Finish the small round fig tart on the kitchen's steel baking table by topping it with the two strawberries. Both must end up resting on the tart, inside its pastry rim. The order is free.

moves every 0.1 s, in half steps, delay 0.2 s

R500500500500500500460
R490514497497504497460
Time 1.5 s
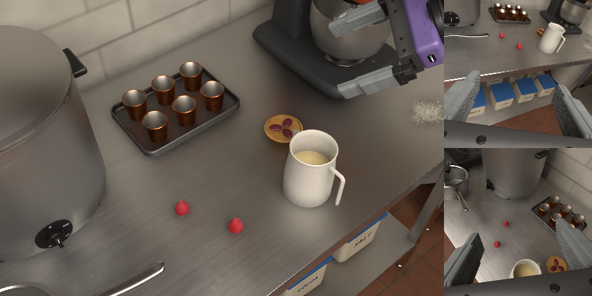C550 R538611383417554513498473596094e638642395 L510648262490538592599492515094e570602153

R475536492494508492460
R459564487490516487500
R449588484487520481500
R446602481484522479500
R447606482484524479500
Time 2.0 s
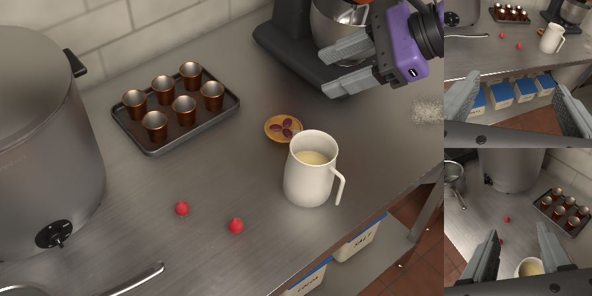C550 R533619381421559516503478597049e637640396 L510648262490538592599492515094e569602153

R451608483484524479500
R454610483484524479500
R454610483484524479500
R457610483484524479500
R457610483484524479500
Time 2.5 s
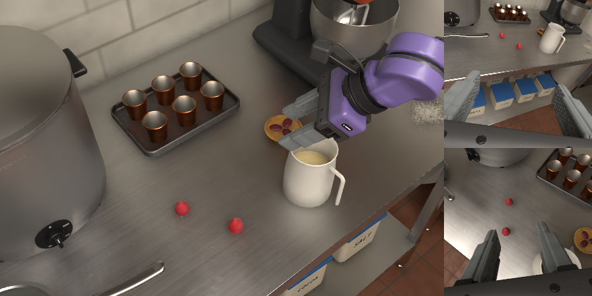C550 R521644378436574521519489598049e630633396 L510648262490538592599492515094e569602153

R459612484484524479500
R457612486484524479500
R459612487484524479500
R460606488484522479500
R464598491484520482500
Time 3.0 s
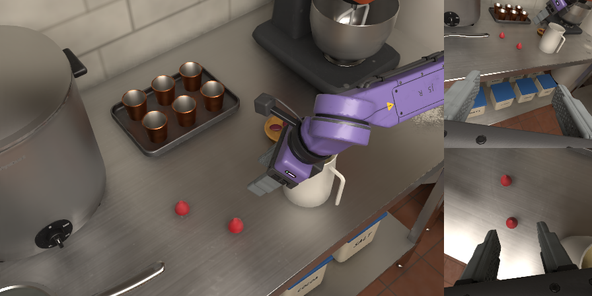C550 R511670374455587521537496593049e616624394 L510648262490538592599492515094e569602153

R469582493487516484500
R475564495490512490500
R481540498
R491520498
hold
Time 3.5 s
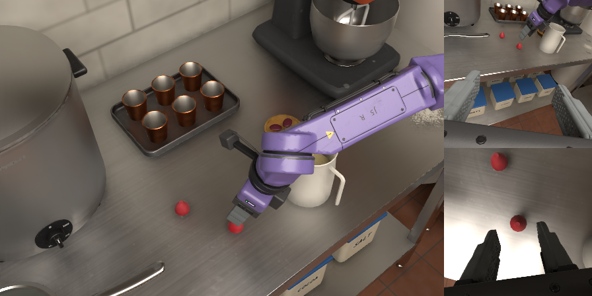C550 R504690372470594518549499587049e599622389 L509648262490538592599492515094e569602153

R500498500500500500500
R500498500
R500498500500500500497
R497514503500500500496
R495538506500502500497
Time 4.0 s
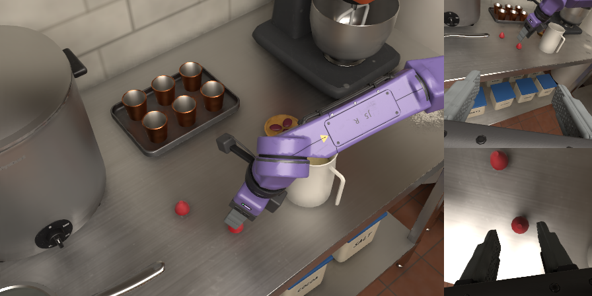C550 R503691372470594517549500587049e598622388 L510648262490538592599492515094e569602153

R492556506
R491562508500500500497
R491552505
R493542505
R496526502
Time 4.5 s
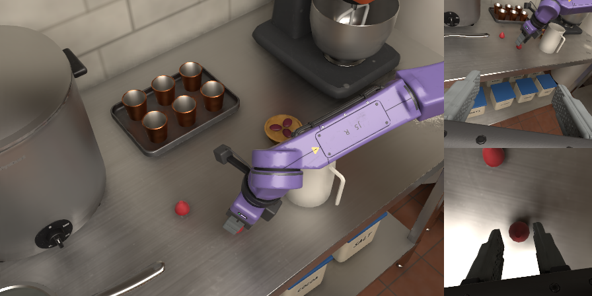C550 R501701374470594517550500587040e595625388 L510648262490538592599492515094e569602153

R499516502
hold
hold
R500500500499500502497
hold
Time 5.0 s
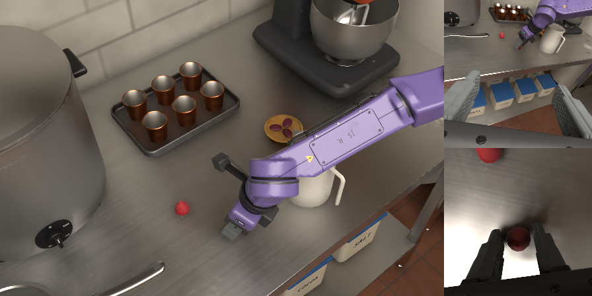C550 R501706374470594517550500587040e593627387 L510648262490538592599492515094e569602153

R500500500500502500497
hold
R500500500500500500497
hold
R500500500500500500497
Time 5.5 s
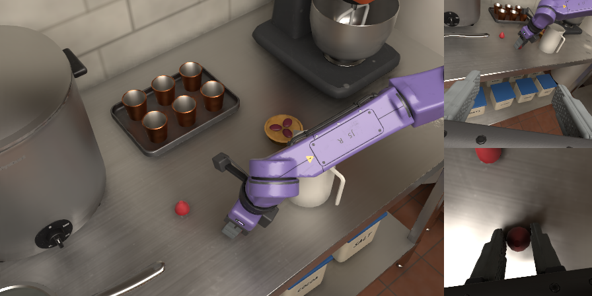C550 R500706374470594517550500586032e593627387 L510648262490538592599492515094e569602153

hold
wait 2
R504478498
R508452499e519490508
R514424511e531484513
R517410530500504500500e535482514
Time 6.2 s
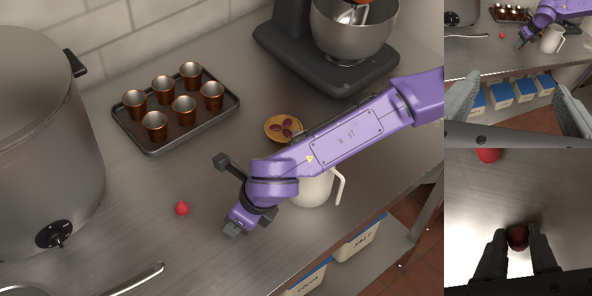C550 R501705374470594517550500587030e593627387 L510648262490538592599492515094e569602153

R519410559500508500500
R520420583500514500500
R523438602500516500500
R525454611500516500500
R533470618501516498500
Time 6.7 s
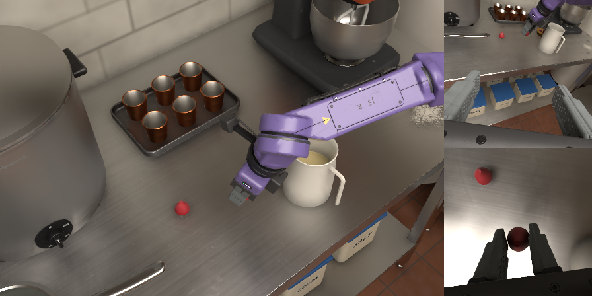C550 R504686383470594519554500584030e602623390 L510648262490538592599492514094e569602153

R537482619503516500500
R544494616502518501500
R549506613502518501500
R554518611500518500500
R556526608501516498500
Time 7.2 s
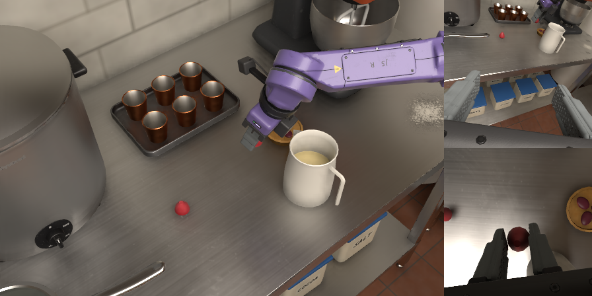C550 R511679407472594522563500578030e611625393 L510648262490538592599492515094e569602153

R552536597503516500500
R545542584502514501500
R533544564502510501500
R524538546
R514524524
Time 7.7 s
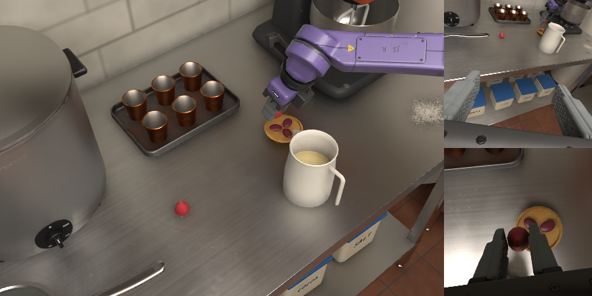C550 R524686433476593526574500568030e618630395 L510648262490538592599492515094e569602153

R505510509500502500500
hold
hold
hold
hold
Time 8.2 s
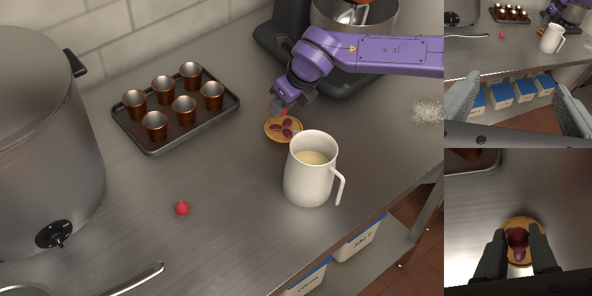C550 R527691439476593527575500566030e618631396 L510648262490538592599492515094e569602153

R499516502
R496532502
R496540505
R495534503
R499526502
R500520500
